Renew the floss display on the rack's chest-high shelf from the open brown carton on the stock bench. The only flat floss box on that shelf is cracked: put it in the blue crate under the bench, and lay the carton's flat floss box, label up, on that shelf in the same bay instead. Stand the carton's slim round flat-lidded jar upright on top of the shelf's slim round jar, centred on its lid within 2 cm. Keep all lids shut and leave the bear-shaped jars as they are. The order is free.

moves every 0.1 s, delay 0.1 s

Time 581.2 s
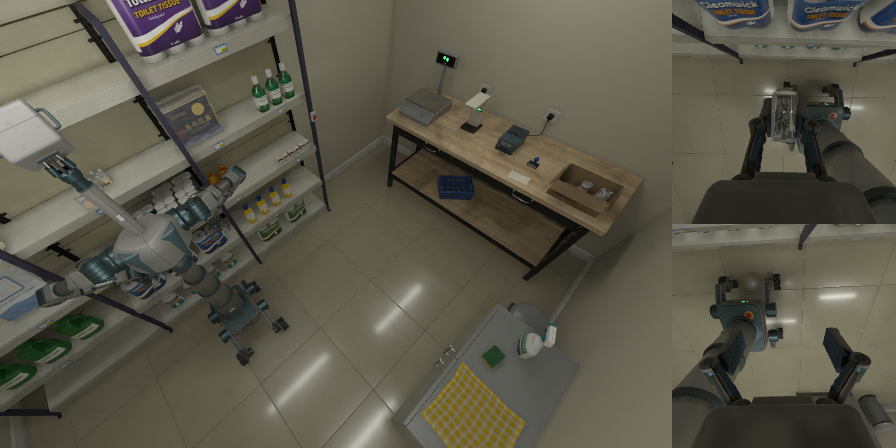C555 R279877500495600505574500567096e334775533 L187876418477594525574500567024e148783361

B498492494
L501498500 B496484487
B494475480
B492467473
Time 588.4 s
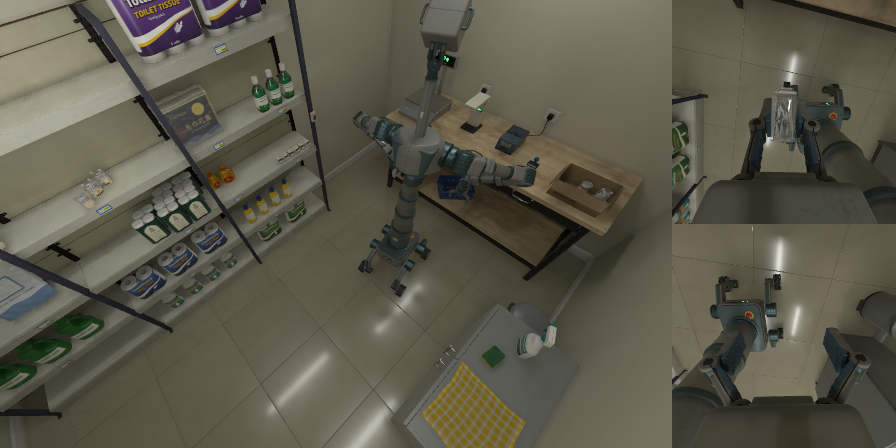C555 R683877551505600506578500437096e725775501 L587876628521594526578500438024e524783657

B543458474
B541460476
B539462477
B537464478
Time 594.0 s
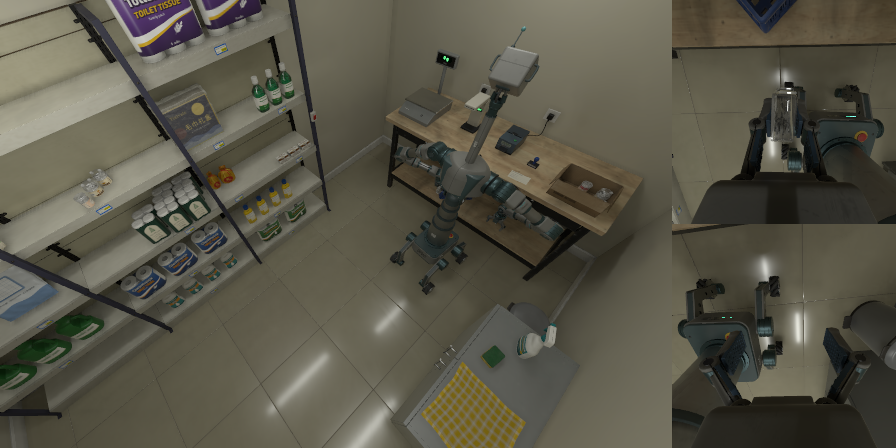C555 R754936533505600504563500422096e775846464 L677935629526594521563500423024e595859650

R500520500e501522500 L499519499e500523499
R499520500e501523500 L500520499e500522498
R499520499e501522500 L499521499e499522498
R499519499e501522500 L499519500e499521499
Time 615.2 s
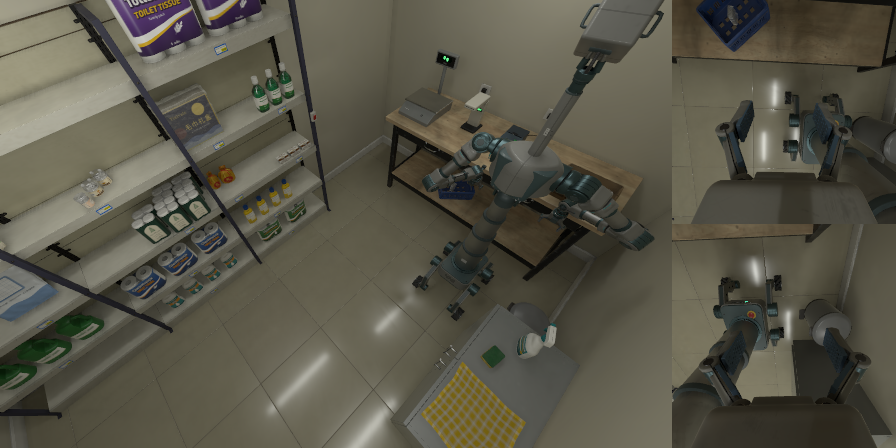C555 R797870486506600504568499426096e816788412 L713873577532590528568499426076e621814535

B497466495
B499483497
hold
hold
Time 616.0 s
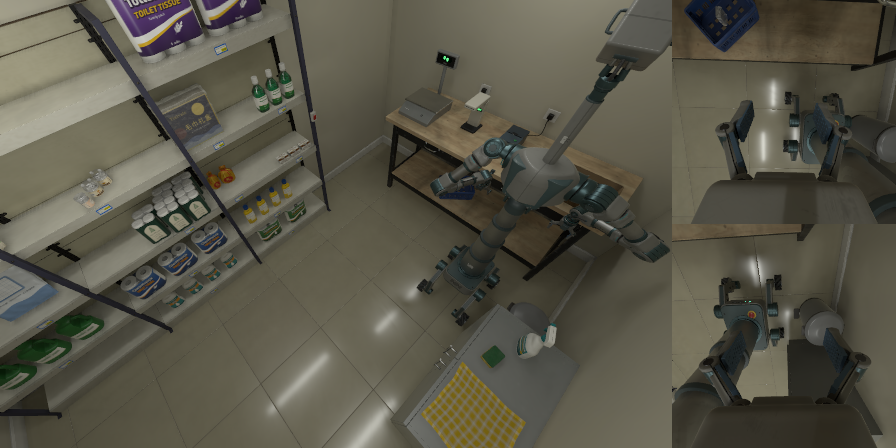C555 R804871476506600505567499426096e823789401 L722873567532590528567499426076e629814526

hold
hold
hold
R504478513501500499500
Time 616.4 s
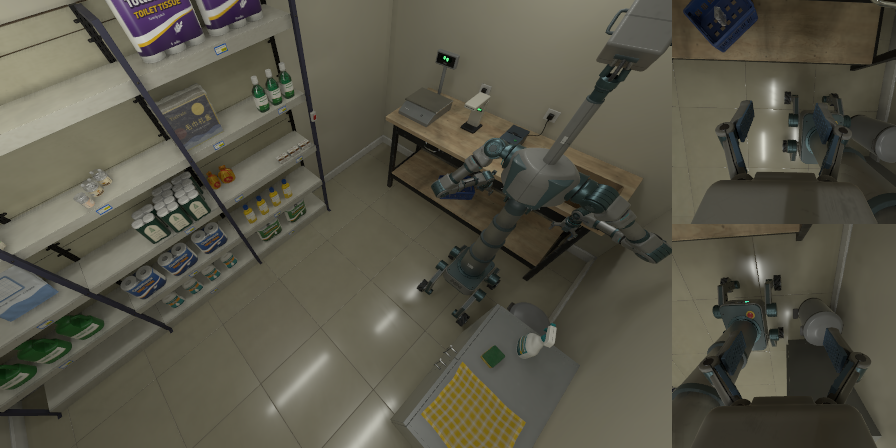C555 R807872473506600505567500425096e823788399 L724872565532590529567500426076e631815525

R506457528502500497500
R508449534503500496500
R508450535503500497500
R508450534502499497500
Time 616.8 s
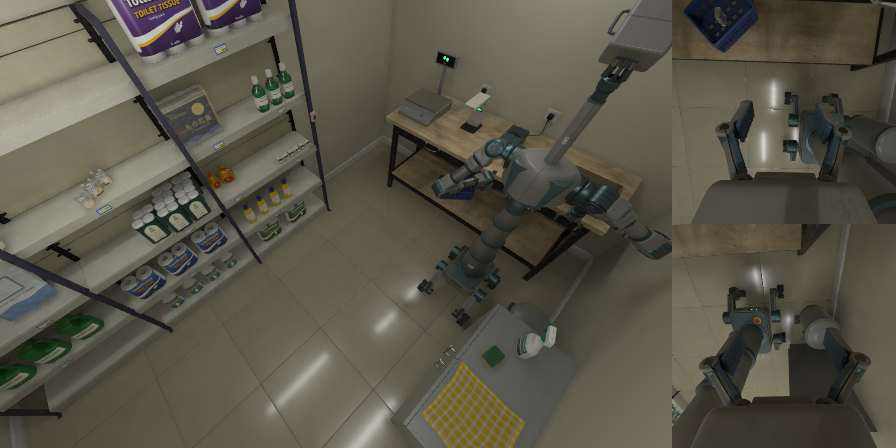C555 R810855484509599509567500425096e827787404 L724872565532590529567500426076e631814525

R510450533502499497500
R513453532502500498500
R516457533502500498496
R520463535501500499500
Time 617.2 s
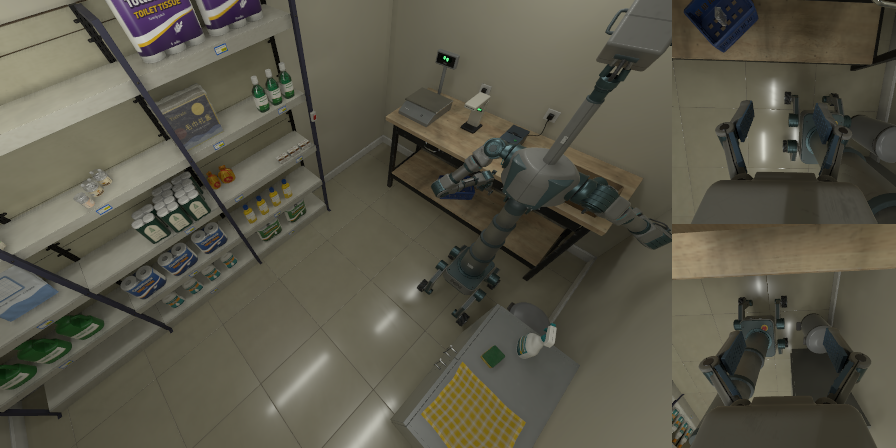C555 R816835498513599512567500426096e832785415 L724872565532590529567500426076e631814525

R524468536499500500489
R529473537498500502500
R533479538498500503493
R537483539497500503500
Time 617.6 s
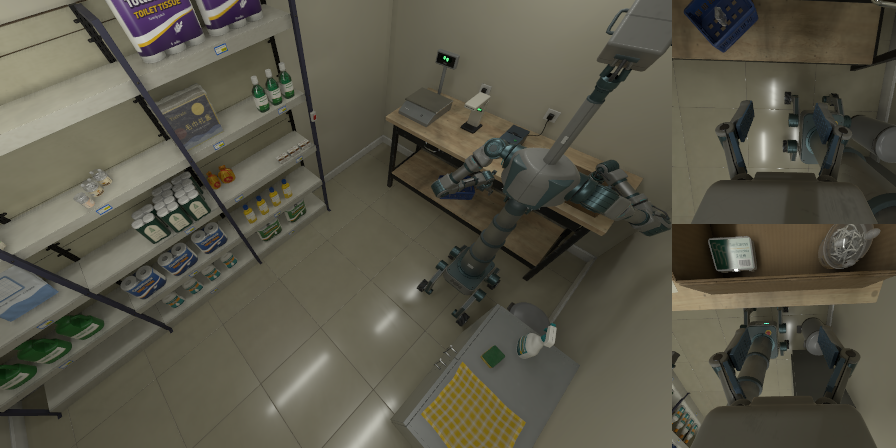C555 R829822514511599510567500426083e837782430 L724872565532590529567500426076e631814525

R539485539497500503493
R539486540497500503500
R537487537497500502500e498489544
R522491522498500501500
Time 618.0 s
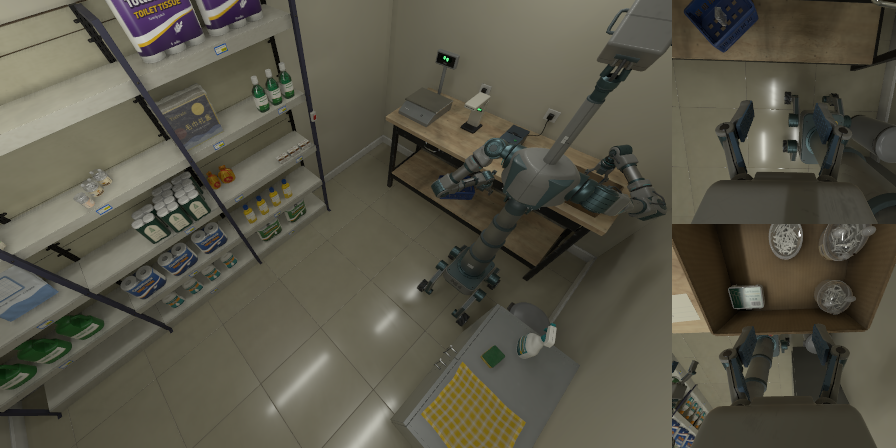C555 R846816531504600505567501426072e840777448 L724872565532590529567500426076e631814525

R507496507 L499499499
hold
hold
hold
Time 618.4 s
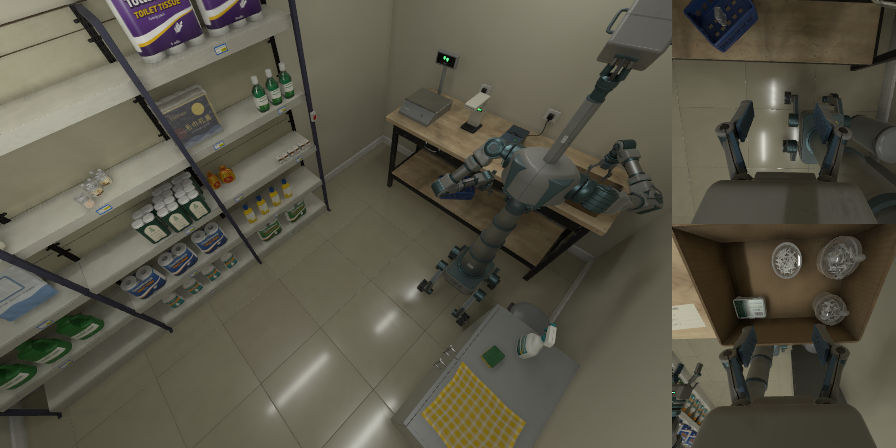C555 R850815535504600504567500426072e839776455 L724872565532590529567500426076e631814525

hold
R500500499
R499500498
hold
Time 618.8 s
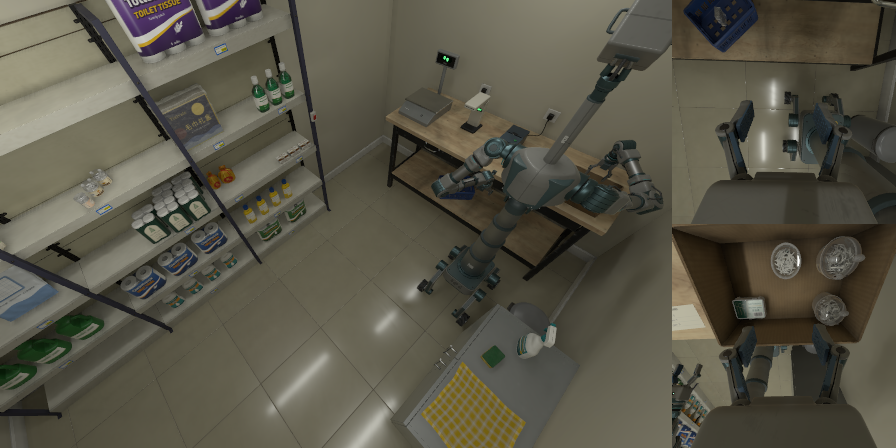C555 R850815534504600504567500426072e839776455 L724872565532590528567500426076e631814525

hold
hold
B501500500
B510500500
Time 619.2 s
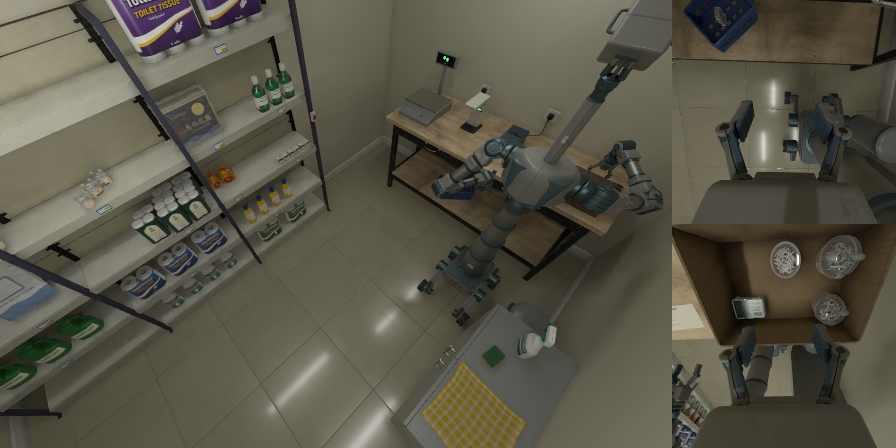C555 R850816534504600504567500426072e839776454 L724872565532590529567500426076e631814525

B523500500
B533500501
B532500501
B521500500
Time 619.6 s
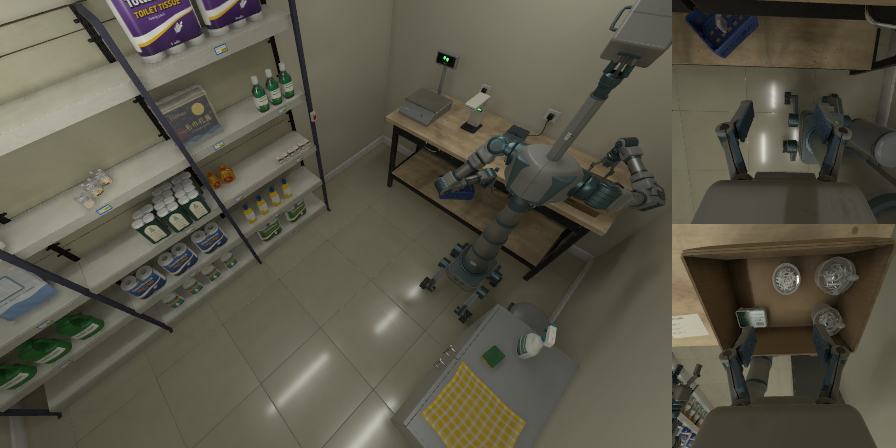C555 R858815541504600504567500426072e845776460 L731872572532590529567500426076e637814530

hold
hold
hold
hold
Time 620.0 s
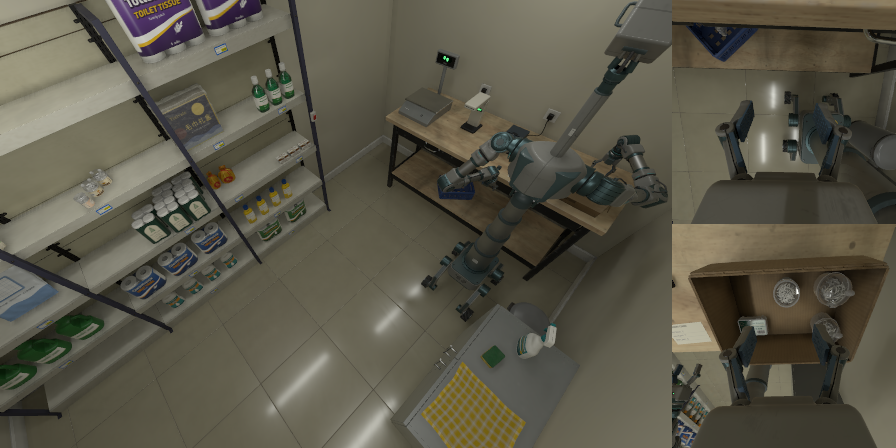C555 R860815543504600504567500426072e850776463 L733872574532590529567500426076e641814534

hold
hold
hold
hold
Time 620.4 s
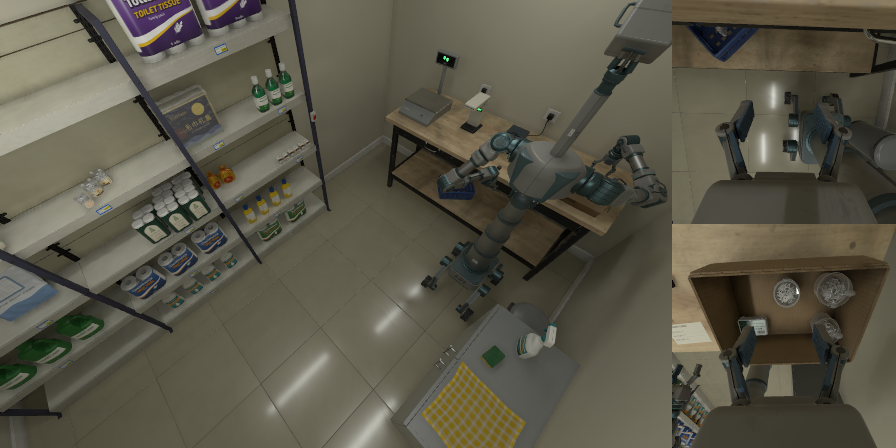C555 R861816544504600504567500426072e849776463 L734872574532590528567500426076e641814534

hold
R499500499500501500500
R500511501501507498500
R499522501503514495500
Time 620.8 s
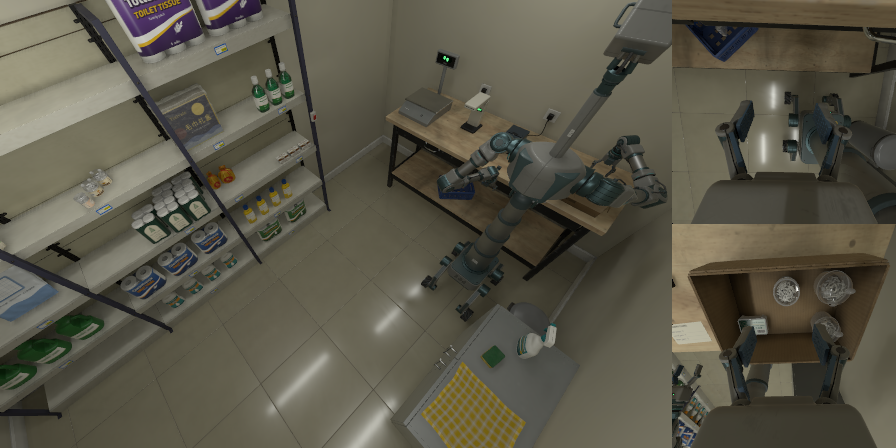C555 R860816543504600504566500425072e849776463 L733872574532590529567500426076e641814534

R498527500504517493500
R498527500504518494500
R498527501504518494500
R499527501504517494500
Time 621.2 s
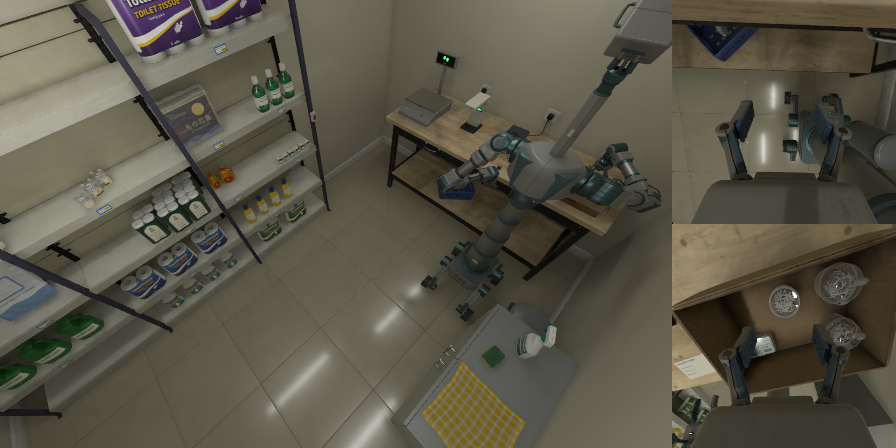C555 R860828544515599506544499410072e847782462 L733872574532590529567500426076e641814534

R500527500503515494500
R501527500503513495500
R502526501502509497500
R504526501501505498500e491513504
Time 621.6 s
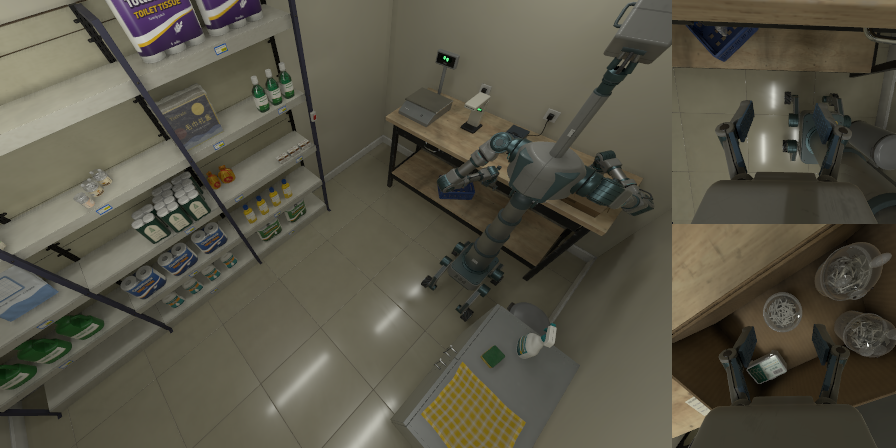C555 R860841544524597506524500403072e844788462 L734872574532590529567500426076e641814534

R506527501
R507527501
R506527501
R506524501
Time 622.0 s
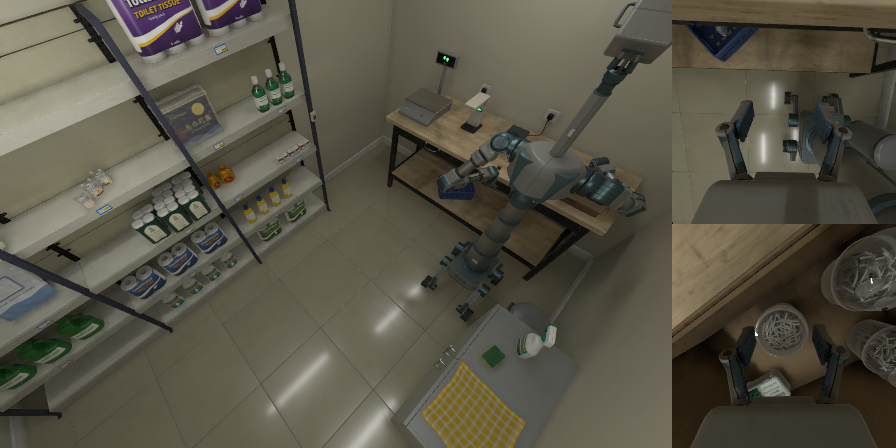C555 R863853545525597505521499402072e841793463 L734872574532590529567500426076e641814534

R504514500
R501504500
R499499499
R499498499500500500474
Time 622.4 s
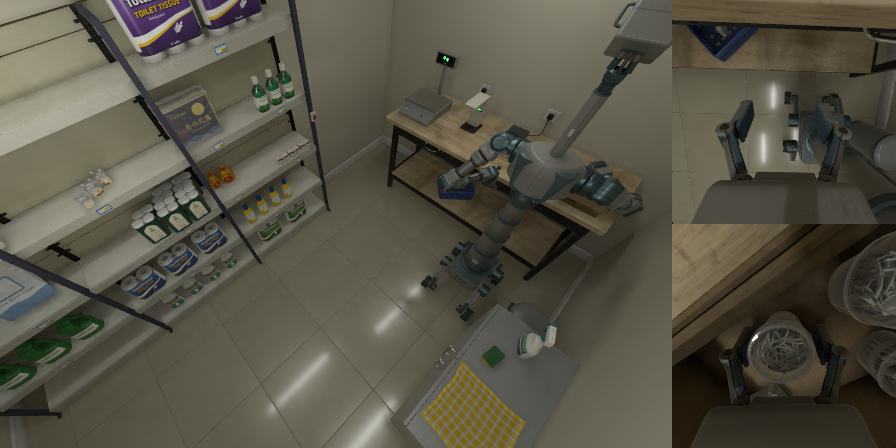C555 R865859546525597505522500402072e839794465 L734872574532590529567500426076e641814534

hold
hold
hold
hold
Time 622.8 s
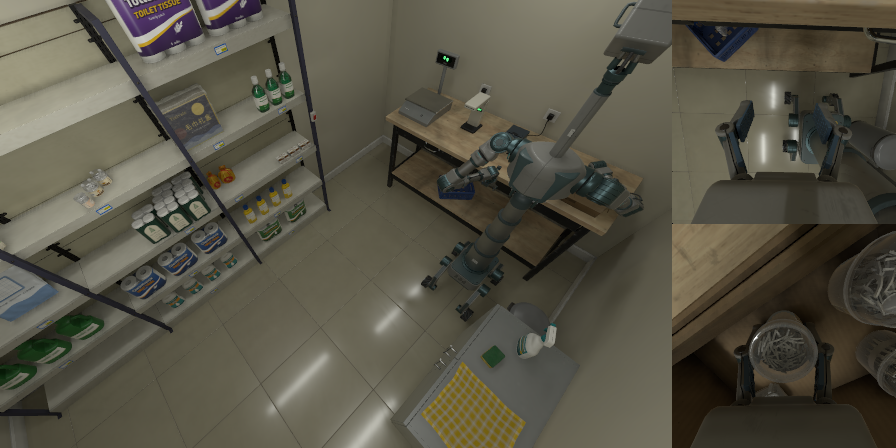C555 R865859546525597505521500402050e839794465 L734872574532590529567500426076e641814534

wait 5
R499498499
hold
R499498499
R499498499
hold
R499495499 L501495499
R498480499 L510476500500502501500
R496464498 L519455502499505501500
R496457498 L523446502498506501500
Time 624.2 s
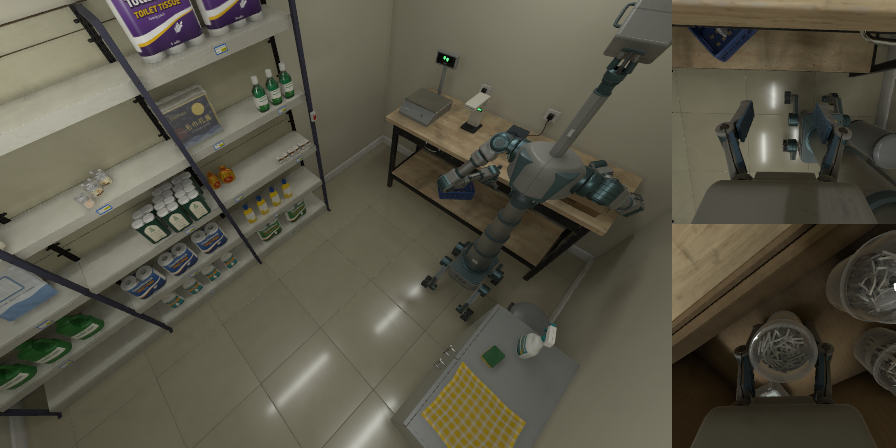C555 R864856545525597505521500402050e840793464 L735868574532591528566500425076e642815535

R496457498e507489499 L525445503498505502500
R496457498 L530451505499504502500
R496457497 L535457507499504501500
R500461494500499500500 L536459504498500501500
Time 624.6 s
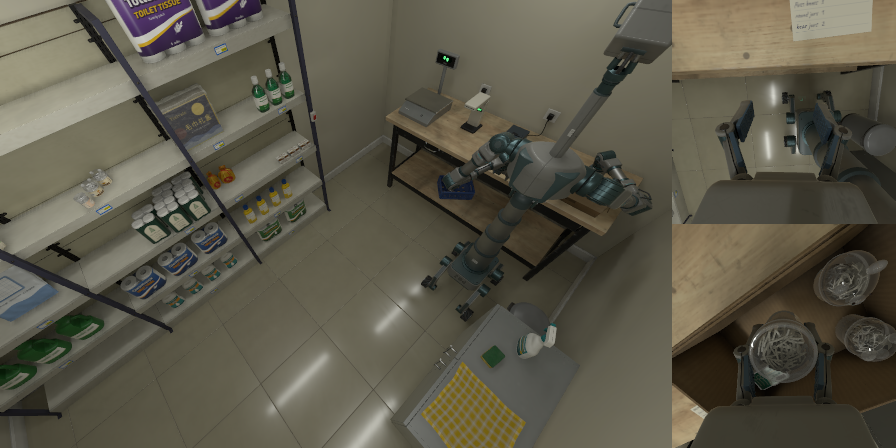C555 R863838545525597506522500402050e844788462 L746846576532592524560500420076e656822546

R502466491 L533461498497496501500
R504476490500498500500 L524471493498494501500e551508514
R505486490 L521478490499495498500e528495538
R505490491500498500500 L516483490499494498500e507469587
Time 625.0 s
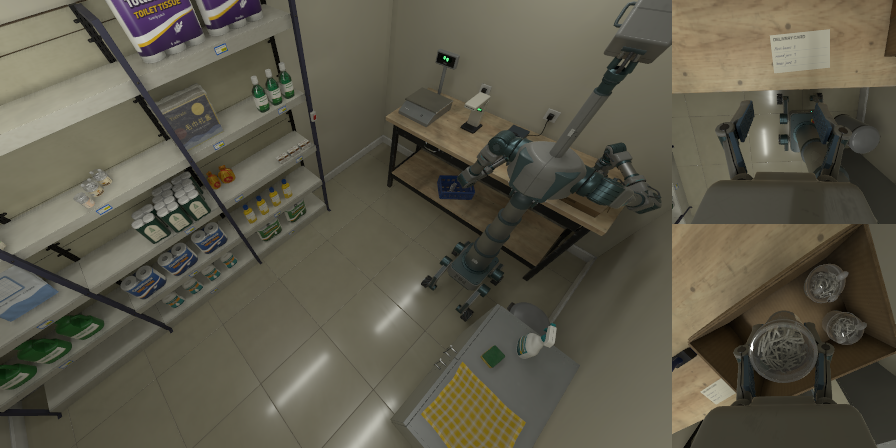C555 R863824542525597506523500403050e847782460 L760831576529593523563499422076e681828553

R505490492500498500500 L507488494498493501500e505458593
R506490492500497500500 L507492496496490502497e517461568
R512492483499495500500 L523493490495484500500e541463553
R519492475500494500500 L537494486495479500500e559460545
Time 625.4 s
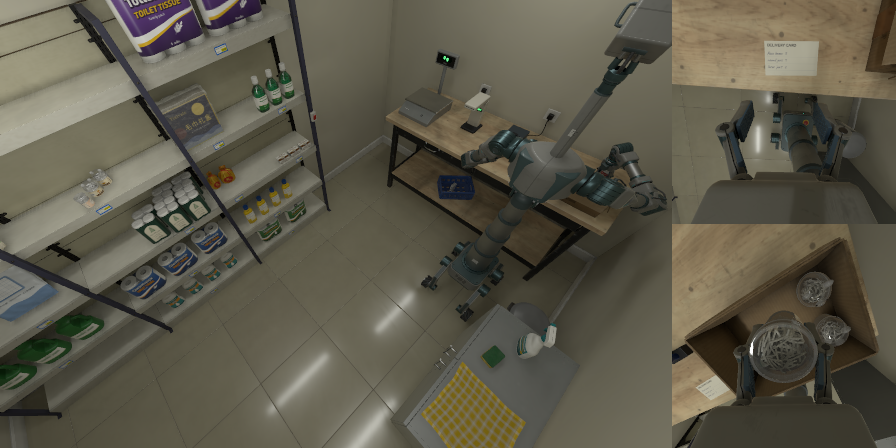C555 R866820538525597507527500404050e848780456 L766826572526593525572499430075e688815585

R524494470500493500500 L544497485495475500500e566462530
R525495469500492500500 L548498483495472500500e567467514
R522496472500493500500 L549498482494471500500e564473500
R519496476500494500500 L548498482494471500500e559479490
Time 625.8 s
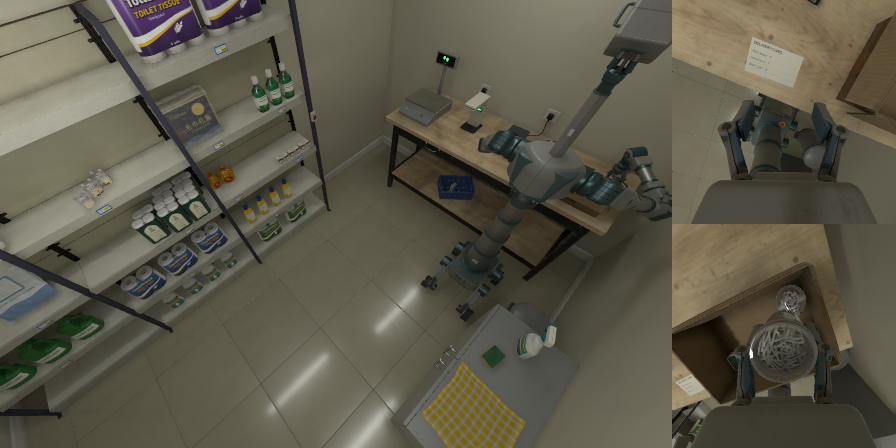C555 R875818527524597509537500407050e850777443 L783825566516595528592497461073e716799597

R514497481500495500500 L547499483494471499497e554483483
R510496485500496499500 L547499484495471499500e550481481
R506496491 L546500484495471499500e548474480
R502497495500499500500 L547499484495471499500e546470479
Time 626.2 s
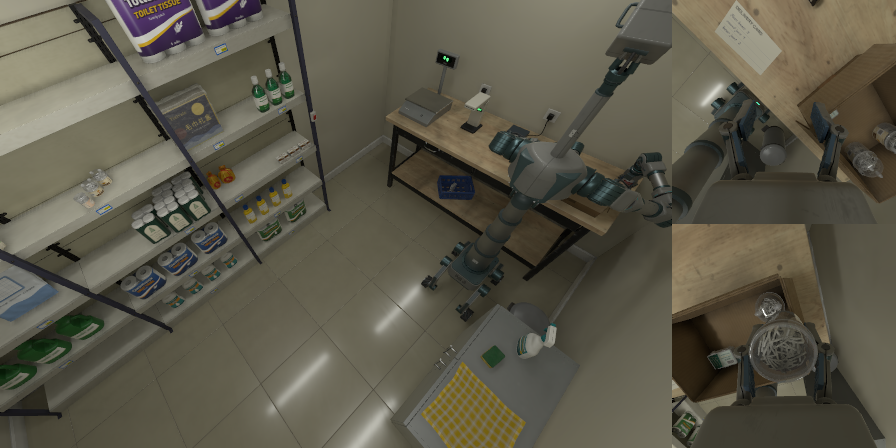C555 R883817518523597512544500410050e850774435 L805825559502596526600497504070e740791590

R500498497500499500500 L547499484495471499500e544469474
R499498499 L548499484495471499497e541476465
L548499484495471498500e538482456
L544500484495473498500
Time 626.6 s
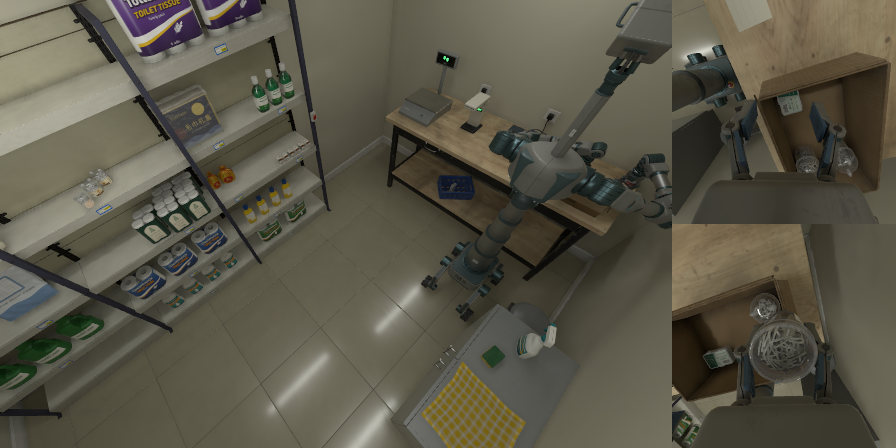C555 R884817516523597512545500411050e850773433 L825825552491598520589499546067e759778578

L526499489497483498500
L507500495
hold
hold
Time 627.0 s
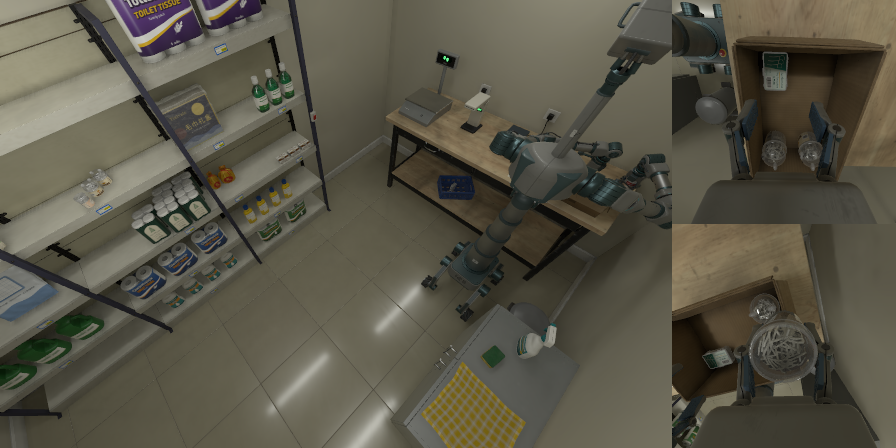C555 R884817516523597512545500411050e850773433 L838825546487598513574500568067e768774564

hold
hold
R498498500
L497498498
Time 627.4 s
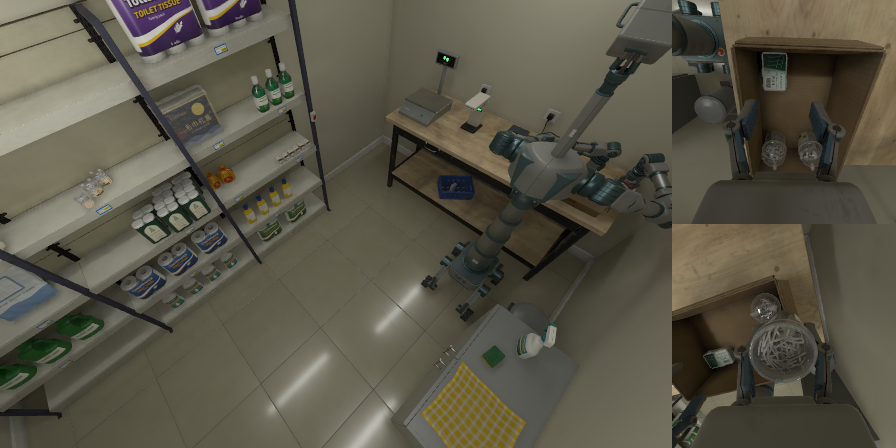C555 R883817516523597512546500411050e850773433 L838825547488598513574500567067e767774565

hold
R498498500
hold
hold
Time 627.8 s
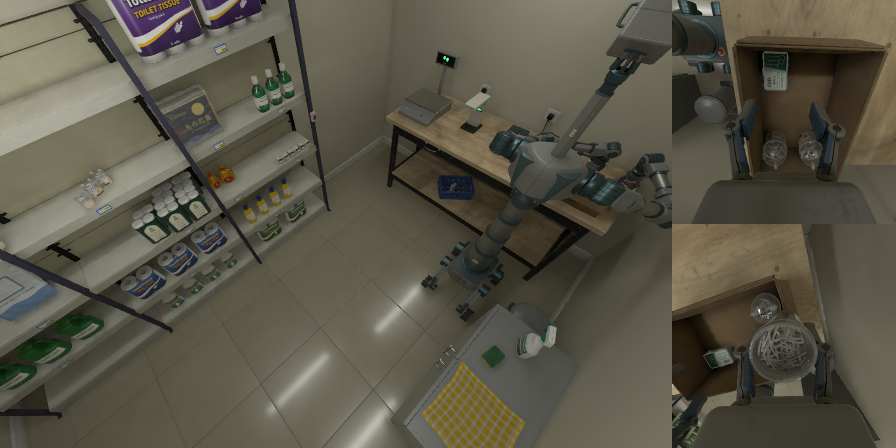C555 R883817516523597512545500411050e850773433 L837825547488598513574500567067e767774565

R498498500 L494512500500500500468
L490525499500499500460
L489531499499499500460
L490530500499500500460
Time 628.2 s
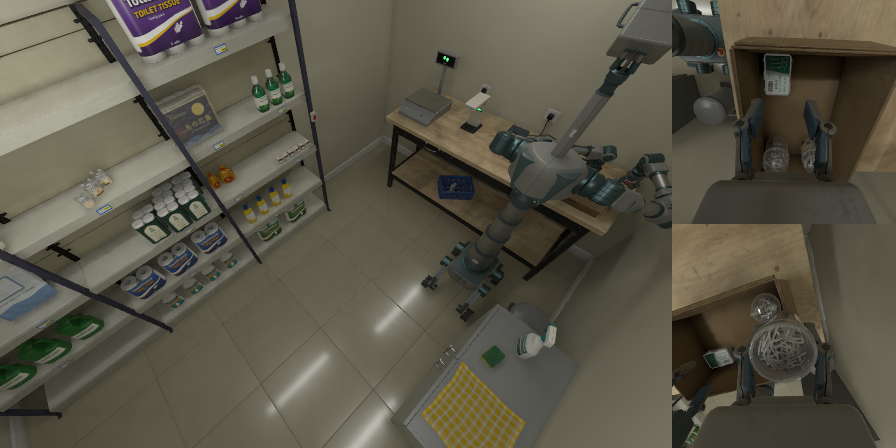C555 R883817516523597512545500411050e850773433 L835832546488598513573500568044e766778565

L491529502500500500466
L492529503
L493529503e498508495
L494526503
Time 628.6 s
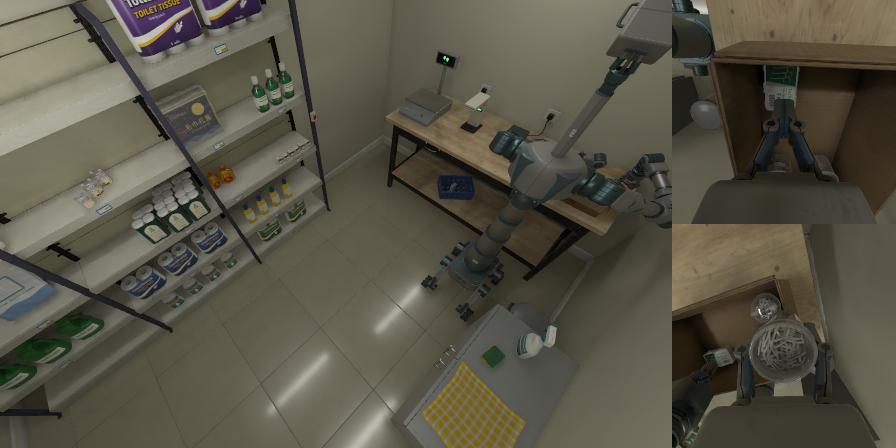C555 R883817516523597512545500411050e850773433 L833846547488598512573501568000e763785564

L496515503
L497504501
hold
hold
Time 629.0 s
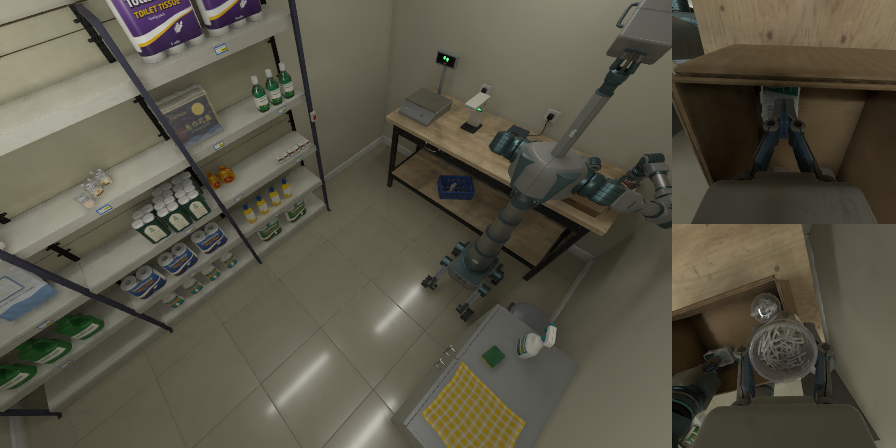C555 R883817516523597512545500411050e850773433 L832852548488598512573501568000e762787564

hold
hold
hold
L498497500
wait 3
L498500500
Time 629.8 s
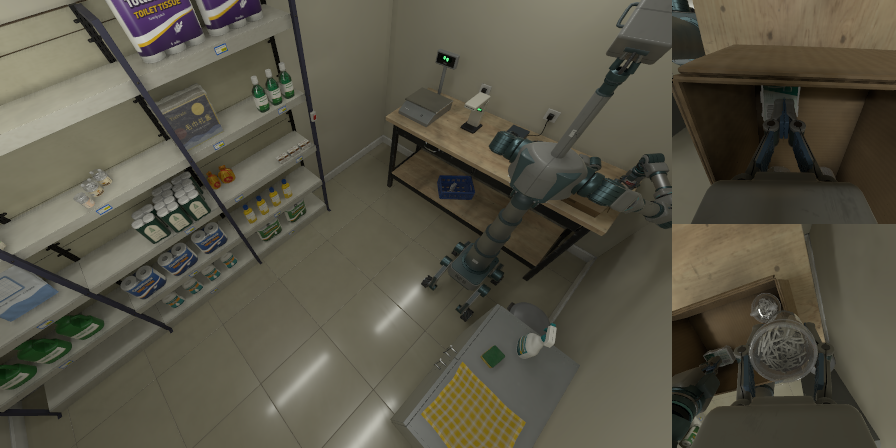C555 R883817516523597512545500411050e850773433 L832852548488598512573501568000e762787564

L498502500
L498503500
L498504500
L498504500
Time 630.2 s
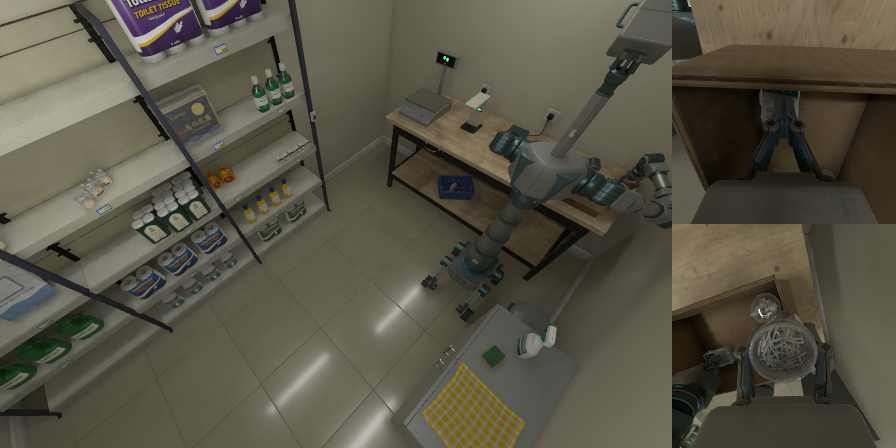C555 R883817516523597512545500411050e850773433 L832853548488598512573501568000e762787564

L498504499
L498504500
L498498500
hold
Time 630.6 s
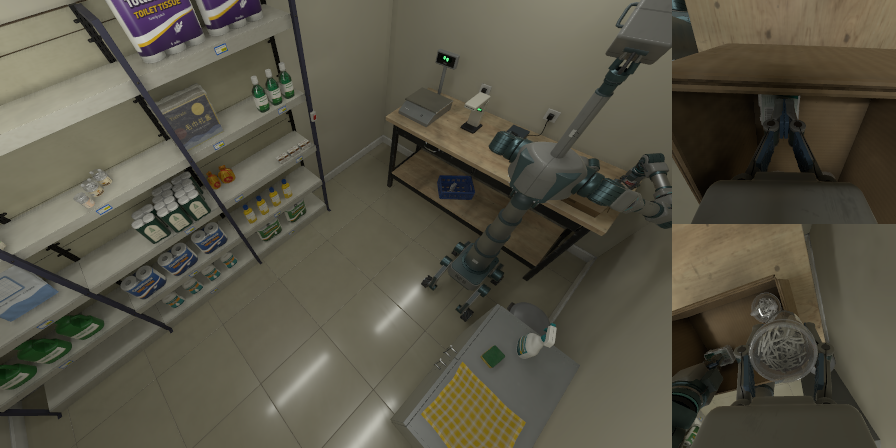C555 R883817516523597512545500411050e850773433 L832855548488599513573500568000e762788563

hold
hold
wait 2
L498499499
L498500500
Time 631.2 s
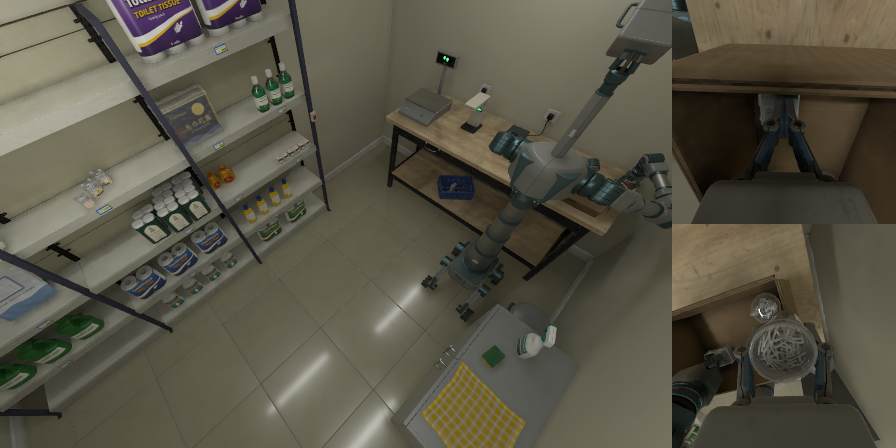C555 R883817516523597512545500411050e850773433 L832855548488598512573500568000e762788563

L500500502
L503500505
L504500506
L504500507
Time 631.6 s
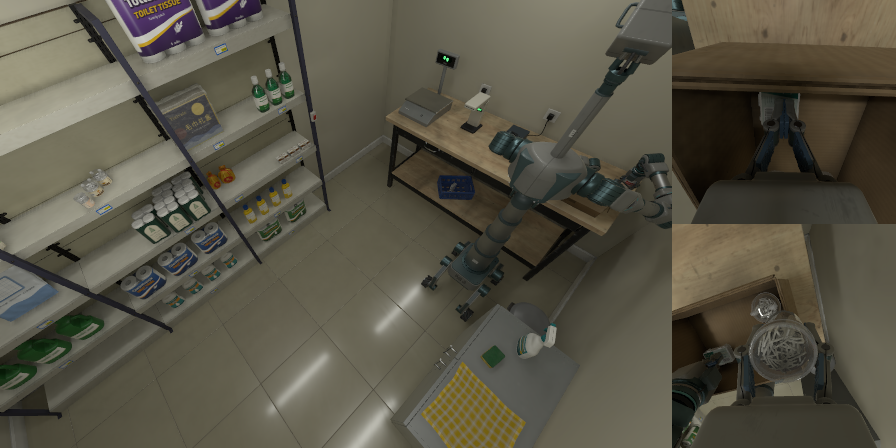C555 R883817516523597512545500411050e850773433 L833855549488598512573501568000e762787562

L505500507
L504499506
L501495504
L498492503500500500540
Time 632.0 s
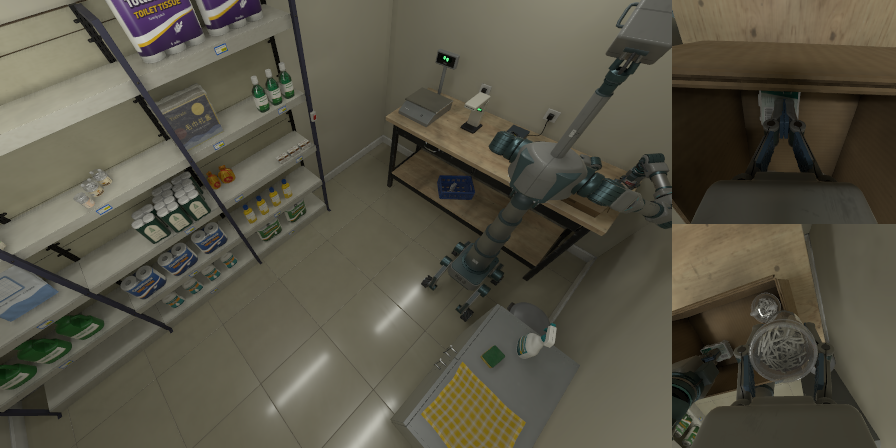C555 R883817516523597512545500411050e850773433 L836854551488598512573501568000e764785560

L492492503500500500540
L487495503500500500540
L489498502500500500540
L494498501500500500540
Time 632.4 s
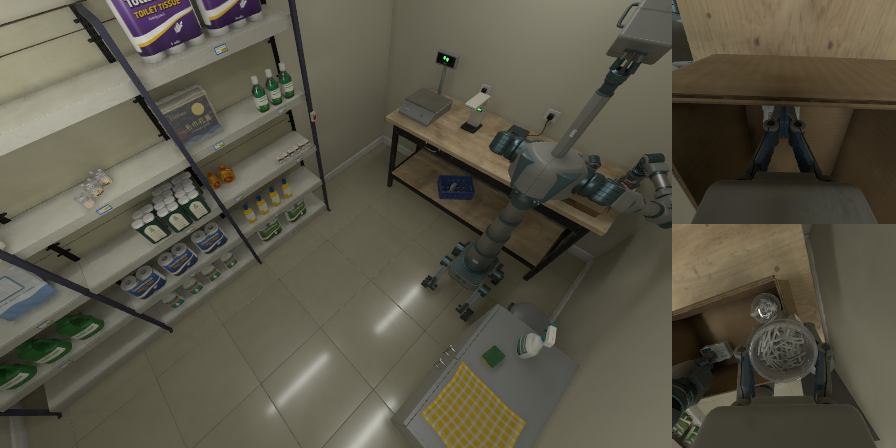C555 R883817516523597512545500411050e850773433 L833853553488598512573501568000e762786564

L498498499500500500540
L499498499500500500540
L498498500500500500540
L498498500500500500532
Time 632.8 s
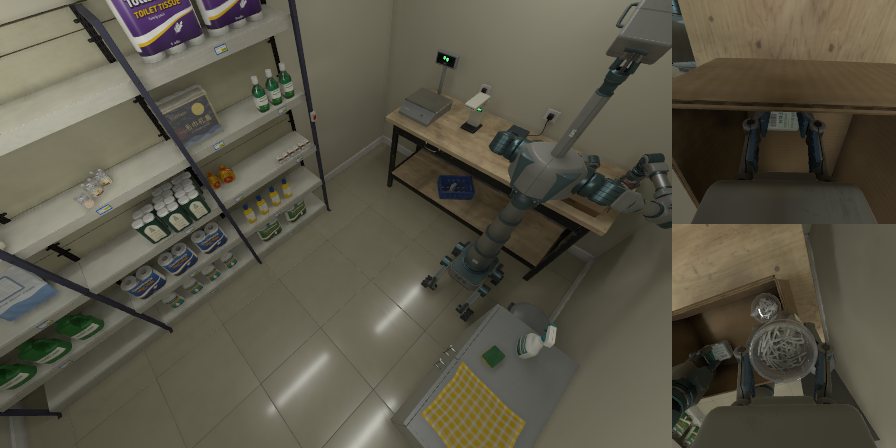C555 R883817516523597512545500411050e850773433 L833853553487598512573501568045e762786564

hold
hold
hold
L498506500500500499500
L498513499
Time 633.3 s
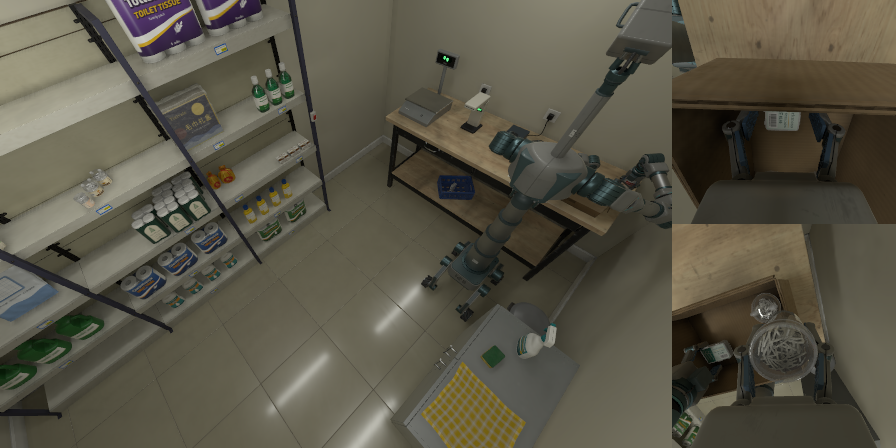C555 R883817516523597512545500411050e850773433 L833853553488598512573501568067e762787564

L497516499
L497514498500500499500
L497508499
hold
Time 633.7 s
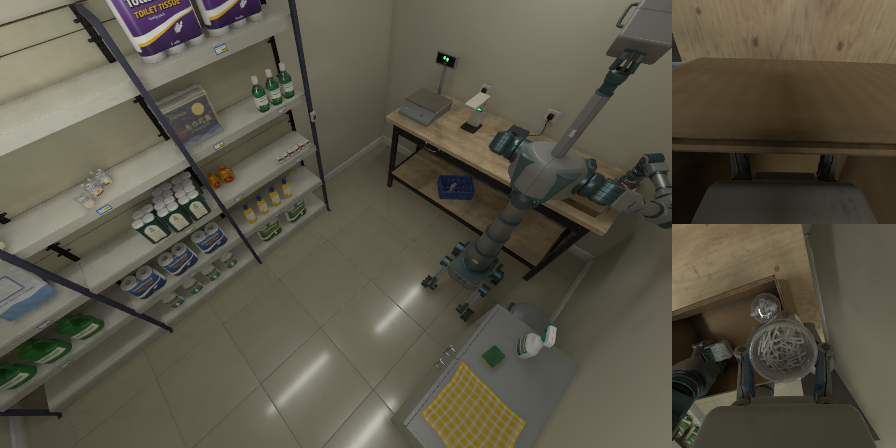C555 R883817516523597512545500411050e850773433 L832859552488599512573500568067e762789562

hold
L498498501500500500484
hold
L498498500
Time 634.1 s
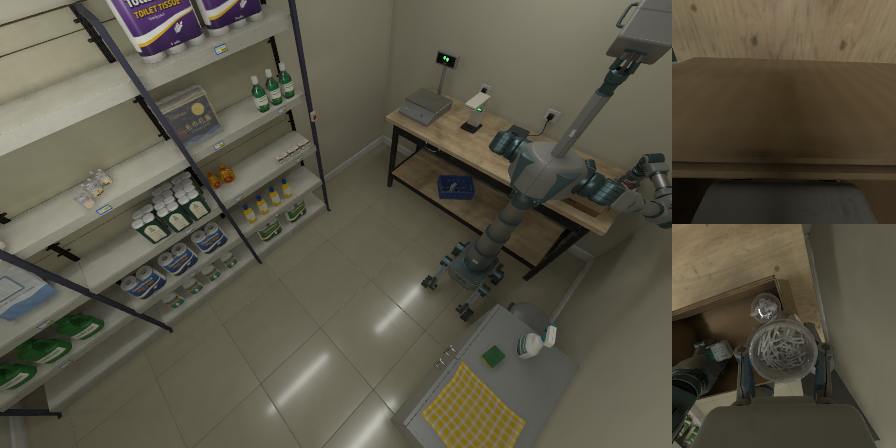C555 R883817516523597512545500411050e850773433 L832860552488599512573500568065e761789561

hold
hold
hold
L498473498
L499448497e503483516
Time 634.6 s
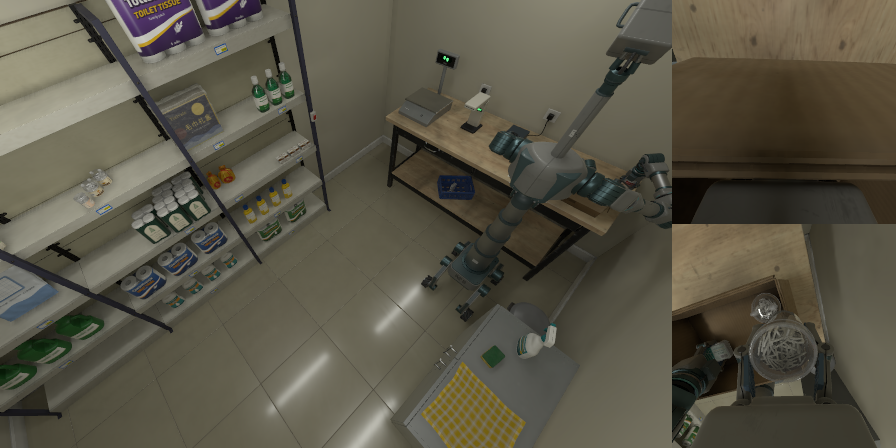C555 R883817516523597512545500411050e850773433 L832859552488599512573500568054e762789561

L500437497e506476516
L499439498
L495444498500503500500
L488452501500508500500
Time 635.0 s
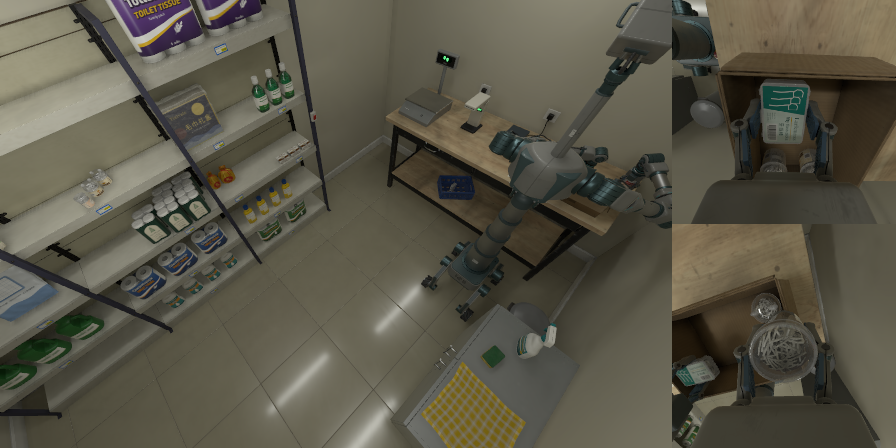C555 R883817516523597512545500411050e850773433 L833834551489599513574499567054e762782569

R497498500 L478465504500515501500
R495497500 L469476508501521501500e484494528
R488497501500499500500 L462484510501525501500e478487537
R479496502500498500500 L458490511500528501500e475477542
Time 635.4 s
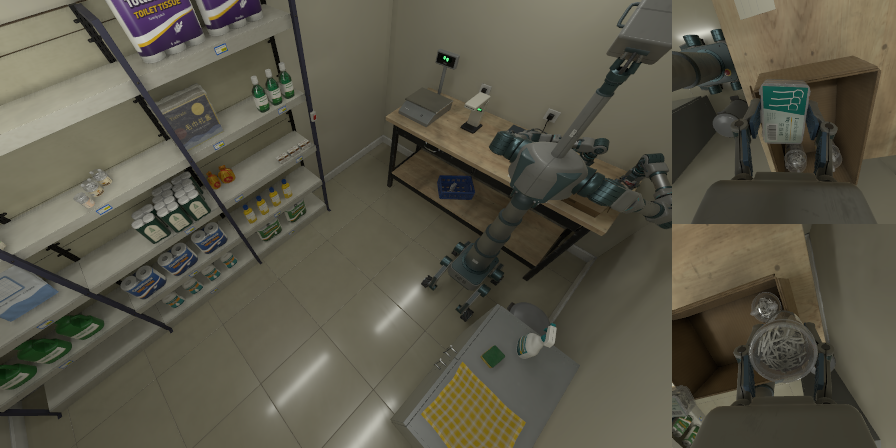C555 R882817516523597512546500411050e850773433 L823821553493598516588498547054e757778580

R469495502500497500500 L456492511500530501500e473471542
R459495503500495500500 L455493511500530501500e470476537
R449494503499494500500 L455493511500529501500
R441493504499494500500 L456492511500530501500
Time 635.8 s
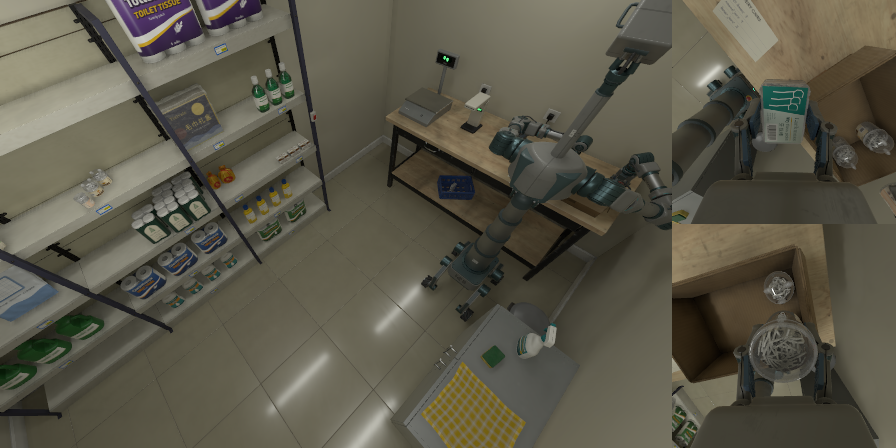C555 R868816518523596514551500414050e850774432 L805819559501598518600498505054e745769599

R436493505500493501500 L456493511500530501500
R435493505500493501500 L456493511500530501500
R434493505499493501500 L456493511501530501500
R434493505499493501500e499507530 L456493511501530501500
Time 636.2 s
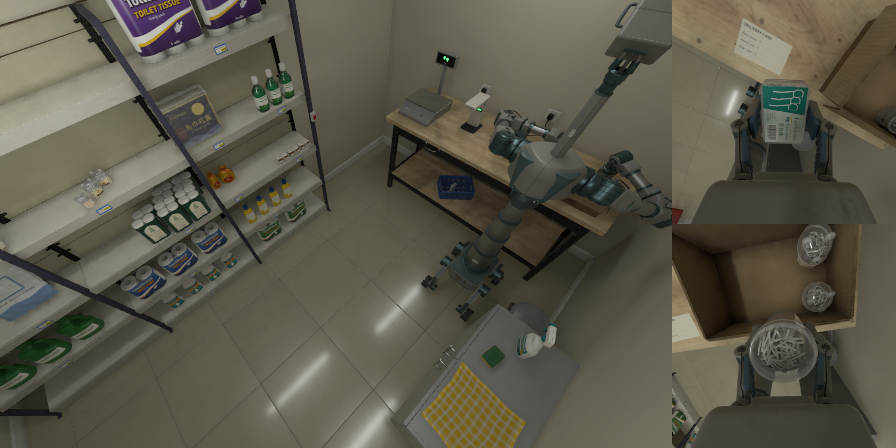C555 R842813521522596516559500419050e849777437 L787816564508598516592499461054e728766610

R435493506500492500500e504493534 L456493511501530501500
R439494505500493500500e506482538 L459493510501528501500
R461496502499496501500e505485526 L474495506500517501500
R485497500 L490498502
